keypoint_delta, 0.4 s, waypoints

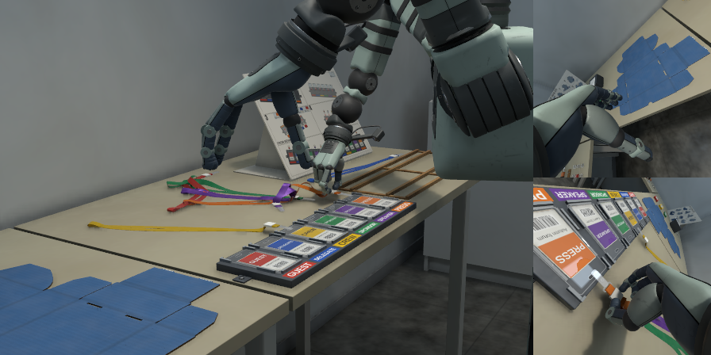R 136 405 1482, 0 100 3, -56 2 -83, 8, tips 16 24 91, 15 51 92, 5 38 53, -8 36 47. L -11 156 716, 0 100 0, 98 0 -20, 81, tips 13 10 103, 18 -89 104, 3 -90 105, -11 -90 102. Base. Camera 427, 0 24 97, 100 2 0

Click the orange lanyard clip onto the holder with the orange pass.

R500507498495499498503499510t501507497i501493497m500500500r500500500 L500500500500500500500500500 B500500500
